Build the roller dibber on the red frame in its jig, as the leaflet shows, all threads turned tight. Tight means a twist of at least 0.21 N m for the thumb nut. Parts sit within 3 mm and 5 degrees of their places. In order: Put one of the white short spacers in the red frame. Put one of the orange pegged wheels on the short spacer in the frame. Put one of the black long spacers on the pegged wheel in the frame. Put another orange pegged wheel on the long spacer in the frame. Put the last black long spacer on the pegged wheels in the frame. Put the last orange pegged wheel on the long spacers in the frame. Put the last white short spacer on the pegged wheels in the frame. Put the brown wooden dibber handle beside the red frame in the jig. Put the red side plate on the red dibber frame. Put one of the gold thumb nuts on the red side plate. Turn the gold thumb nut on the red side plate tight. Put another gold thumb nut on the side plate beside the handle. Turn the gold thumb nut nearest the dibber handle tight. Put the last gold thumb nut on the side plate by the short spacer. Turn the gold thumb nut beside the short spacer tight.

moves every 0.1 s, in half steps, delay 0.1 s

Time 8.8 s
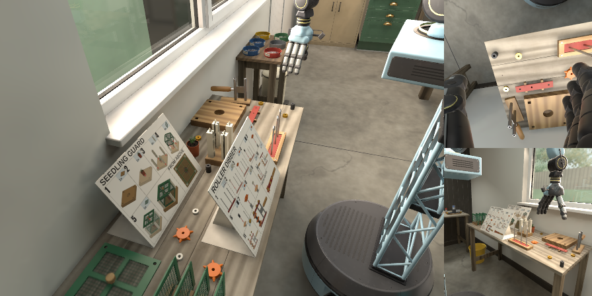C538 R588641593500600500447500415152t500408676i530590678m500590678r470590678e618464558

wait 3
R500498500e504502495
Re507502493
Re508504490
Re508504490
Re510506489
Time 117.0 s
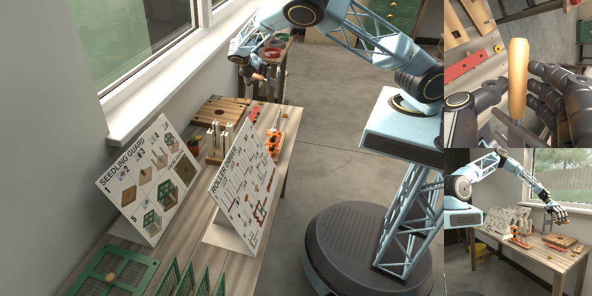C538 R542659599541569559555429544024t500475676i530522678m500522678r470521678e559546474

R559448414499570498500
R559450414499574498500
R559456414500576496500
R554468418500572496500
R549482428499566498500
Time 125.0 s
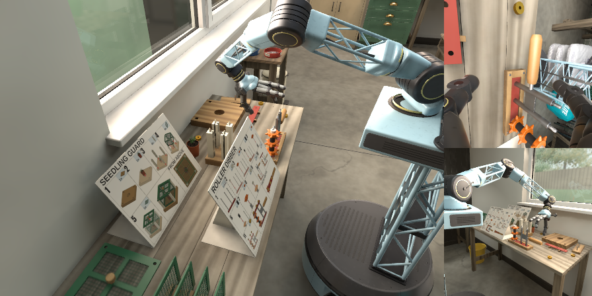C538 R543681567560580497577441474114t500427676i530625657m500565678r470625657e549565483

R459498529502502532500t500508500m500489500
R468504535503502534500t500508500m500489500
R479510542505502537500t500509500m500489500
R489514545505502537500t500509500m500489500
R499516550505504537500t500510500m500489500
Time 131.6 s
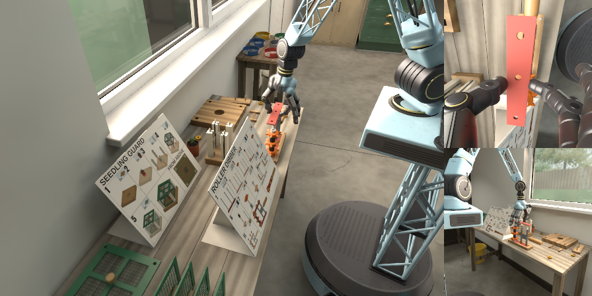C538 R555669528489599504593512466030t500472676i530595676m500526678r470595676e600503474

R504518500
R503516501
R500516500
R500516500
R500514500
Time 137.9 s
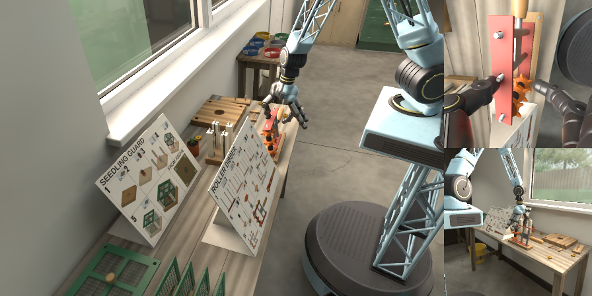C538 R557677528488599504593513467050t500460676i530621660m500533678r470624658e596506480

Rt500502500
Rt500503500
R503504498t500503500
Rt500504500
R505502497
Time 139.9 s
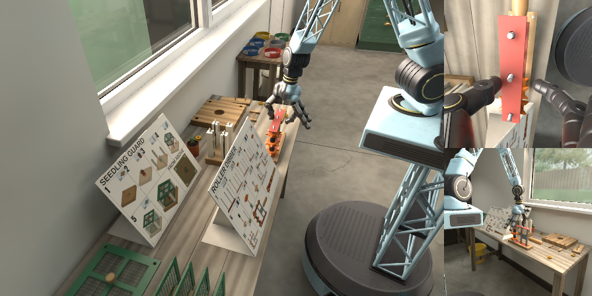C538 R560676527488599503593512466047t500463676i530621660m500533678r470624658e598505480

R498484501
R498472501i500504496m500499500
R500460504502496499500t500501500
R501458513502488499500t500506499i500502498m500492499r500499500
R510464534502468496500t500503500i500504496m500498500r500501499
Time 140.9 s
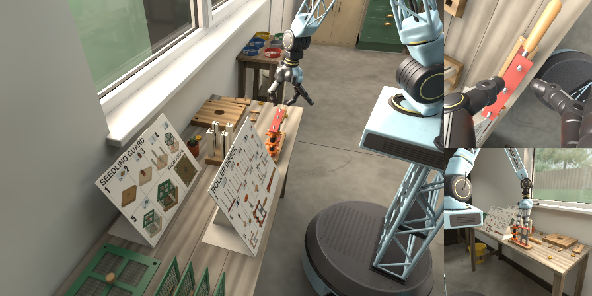C538 R564665541491600503598508515039t500467675i530619662m500530678r470622659e607500486

R524510570504432495500i500503497r500504496
R524512570505432497500
R524516570505434497500
R526520571502434496500
R525524572502432496500
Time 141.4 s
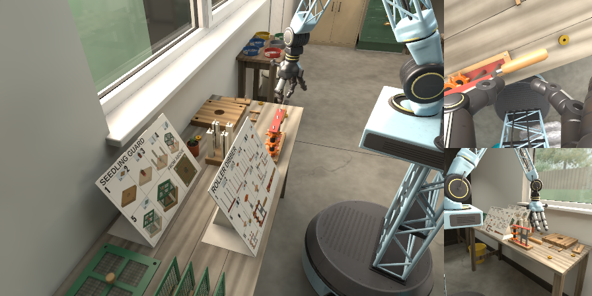C538 R570668561494600502570503571040t500467675i530616665m500530678r470622660e607503504

R526528574502430496500i500506495
R526534574502430496500
R525542576502430496500i500505496
R527550575502428496500i500505496
R525558569501434497500i500505496
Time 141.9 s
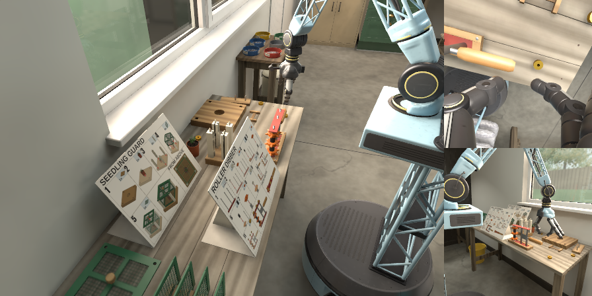C538 R576677581498600501512500599040t500467675i530618663m500530678r470622660e607510525

R522564560501442497500i500505496
R516570547502456499500
R511572531502472499500
R507568515500486500500i500502498
R502558506
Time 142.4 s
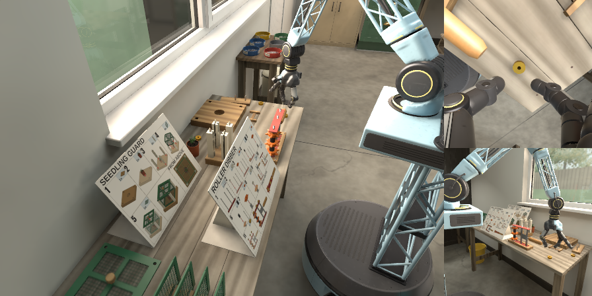C538 R582696596501600500463501593040t500467675i530623659m500531678r470622660e607523546

R500536500
R502512499503500501500
R502500499
hold
R500502500
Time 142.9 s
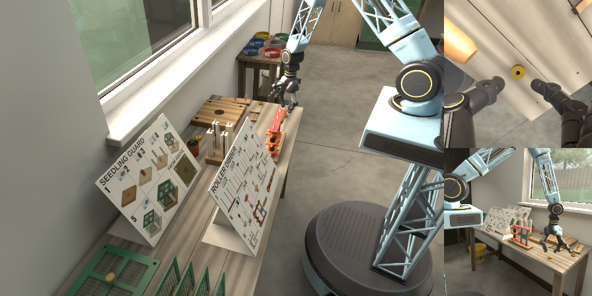C538 R582703596500600500462500592040t500467675i530623659m500531678r470622660e605529552

R499518498
R499542498
R500552500
R500548500i500502498m500499500r500503497
R500528500t500504500m500495500
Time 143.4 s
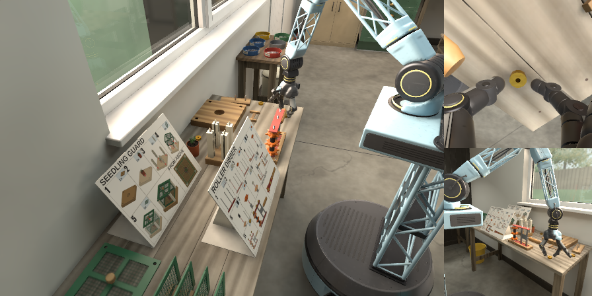C538 R582711596500600500462500592040t500467675i530623659m500530678r470622660e603534555

R498512501
R500502500t500504500m500495500
Rt500504501m500496500
Rt500504501m500497500
Rt500501500i500502498m500497499
Rt500505498i500500499m500491497r500502498
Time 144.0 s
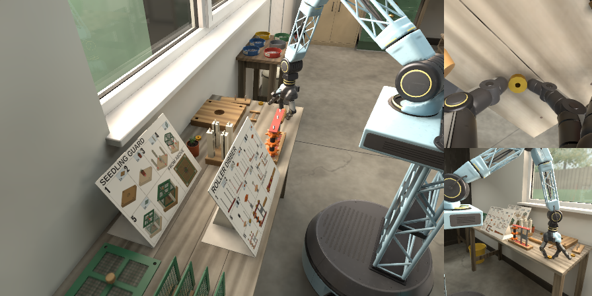C538 R582714596500600500462500592028t500473676i530622659m500524678r470621660e602537557

Rt500509497i500497503m500485495r500498502
R500496500t500510496i500494505m500484494r500494505
R500486500t500510497i500493505m500484495r500492506
R500472500i500492506m500485495r500492506
R500448500i500494504r500494504
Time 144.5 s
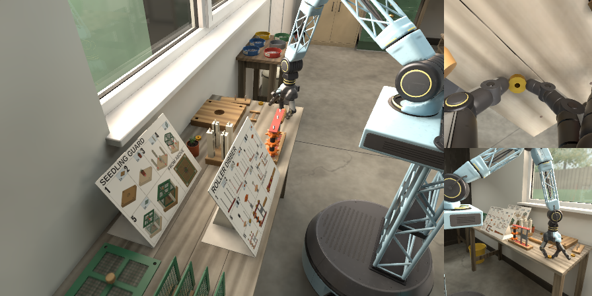C538 R582713596500600500462500592024t500474675i530615665m500521677r470615665e602536557

R500426500t500509497i500494504m500486495r500495503
R499422498499498498500t500508498m500487496r500496503
R498430494499494498500i500495503m500488496r500495503
R491434479500478500500t500507498r500496502
R482432461500458500500i500497502r500499500
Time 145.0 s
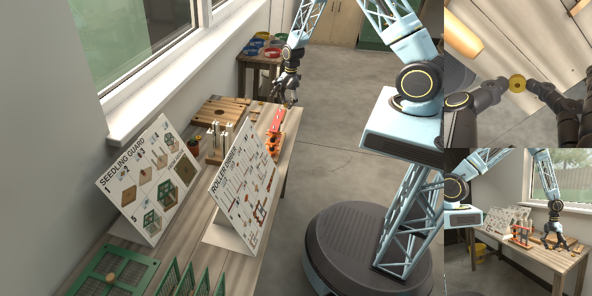C538 R581696595500600501460500592024t500474676i530606671m500521678r470607671e607524547

R475430442499438498500i500497501m500489497r500498501
R468432428499422498500t500506498i500498501m500490497r500495502
R467434419499414498500i500498501
R465438416497410499500i500497502m500491497r500496502
R462444415497408499500t500505498i500497501r500495502
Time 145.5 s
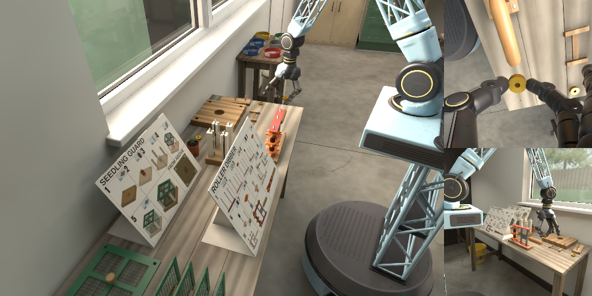C538 R575678579500600501415500553024t500474676i530602673m500522678r470600674e616510534

R465448416497408499500i500499500
R464452414500410500500i500499500
R464456414500410500500t500506499i500497501m500490497
R462460415497408499500t500507498m500489496
R463462417497408499500i500496501
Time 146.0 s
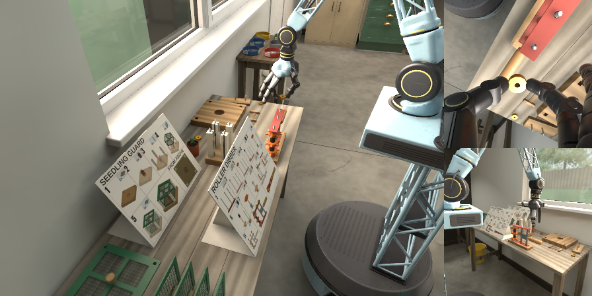C538 R565664556500600501404500471025t500474675i530598675m500522678r470595676e625501522

R464468418498410501500t500506498
R466476417497414499500m500490497
R470492431499430498500
R479510452500448500500
R487526473498470501500
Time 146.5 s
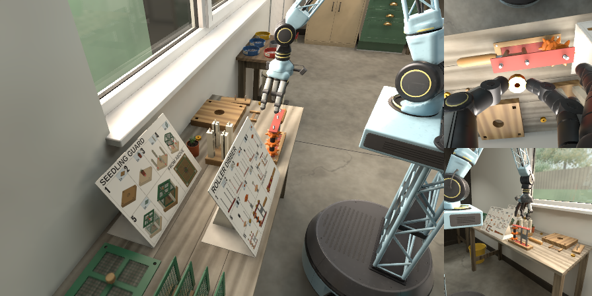C538 R557657535501600501454501411024t500474676i530594676m500522678r470595676e628498518

R496536491m500491497
R499530498
hold
hold
hold
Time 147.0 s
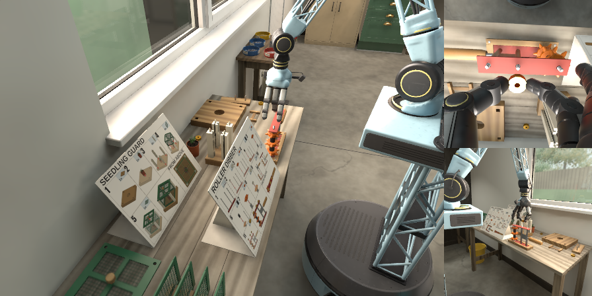C538 R555663531500600500466500406024t500474675i530594676m500522678r470595676e623501521

R508514497
R516528495
R513530494
R505524497
R502520499
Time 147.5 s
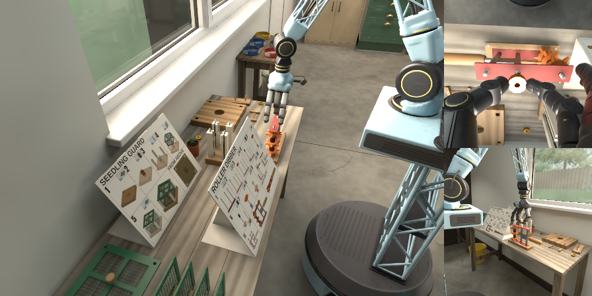C538 R557667531500600500466500406024t500474675i530594676m500522678r470595676e621502522

R503518501
R500510500
R500502500
hold
hold
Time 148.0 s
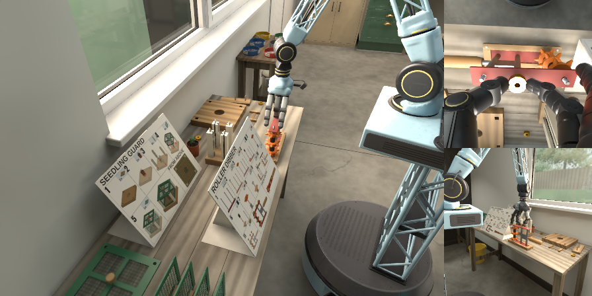C538 R558671530500600500466500406024t500474675i530594676m500522678r470595676e618504523

R500504500t500504499i500501500m500492498
R498506501500504500500i500503499m500493498r500502499
R498506501500532500500t500503499i500505498m500494498r500504498
R498504501500562500500i500506497r500506497
R500502500500586500500t500502499i500506497m500494498r500507497
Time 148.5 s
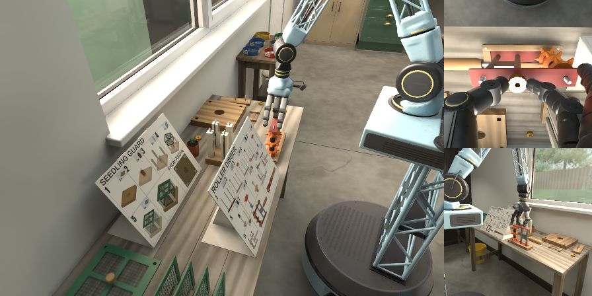C538 R557673530500600500457500410025t500474676i530597675m500522678r470596675e617504523

R499500503500600500500i500506497r500507497
R501500502500606500500i500506497m500495499r500506497
R500500500500606500500
R500500500500606500500i500504498m500496499r500503498
R500500500500604500500r500503498
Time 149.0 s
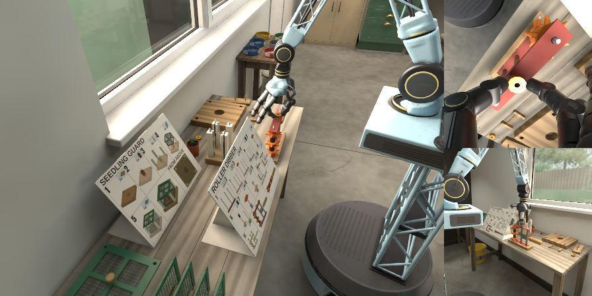C538 R557673530500600500402500478025t500473675i530606671m500522678r470606671e612503513

R500500500502604499500
R501502502501606497500i500501499r500502499
R500502500500606500500t500503500i500501499
R500500500500606500500
R500500500500606500500
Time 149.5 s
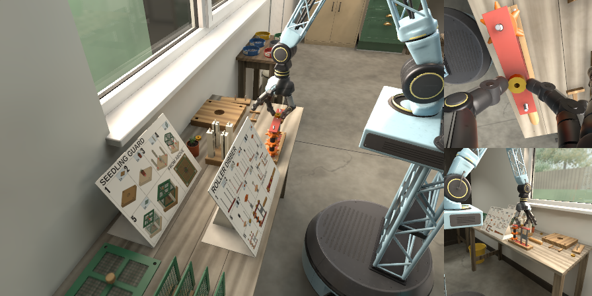C538 R557673531500600500428500570025t500473676i530609669m500522678r470610669e607503503

R500502500500606500500
R500502500500606500500
R502502499500604500500
R500502500502604499500
R500500500502604499500
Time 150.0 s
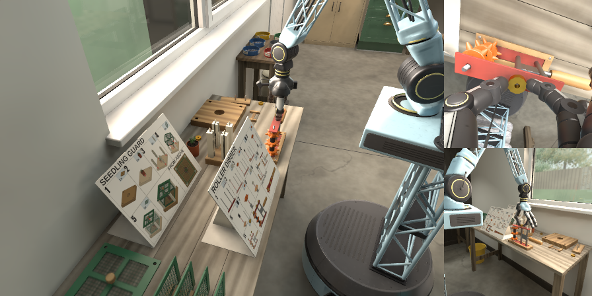C538 R558673531500600500520500598026t500473676i530610668m500522678r470610669e602504493

R499500498500604500500
R500502500500604500500
R500502500500604500500
R499500498502602499500e471518447
R500502500500602500500
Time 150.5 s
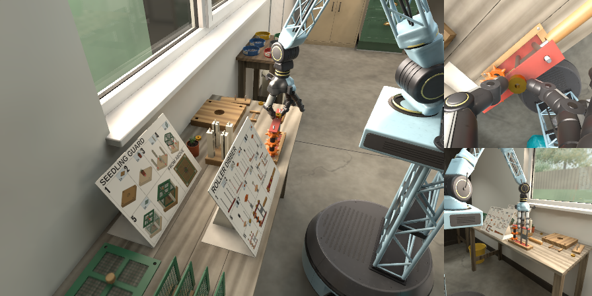C538 R558673531500600500593500538026t500474676i530610668m500522678r470610669e596506481

R498502501500602500500
R500502500500600500500
R499502498500598500500t500502499m500496499
R500502500500588500500t500501500m500499500
R498500501500572500500t500499500m500501500
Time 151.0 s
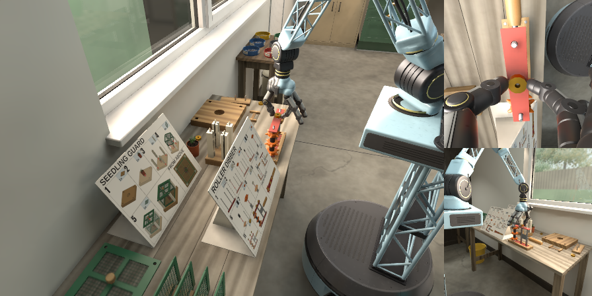C538 R558673530500600500585500447026t500474676i530610668m500523678r470610669e589511468

R500502500500540500500
R500502500500512500500t500498500
Rm500500499
Rt500497500m500503500
Rm500503500
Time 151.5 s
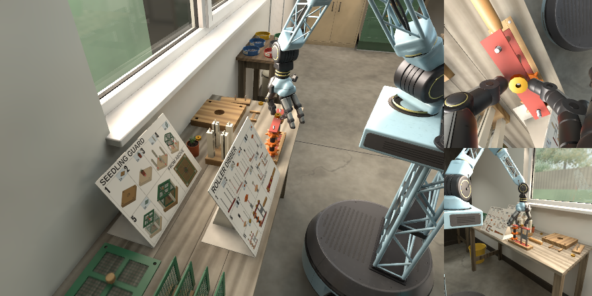C538 R558673531500600500562500421029t500472676i530610668m500525678r470610669e587514463

R500498500500496500500
R500496500500470500500i500507495r500507495
R500494500500440500500i500511492r500511492
R501496502500418500500i500511492r500511491
R501498502502406499500i500508494r500508494
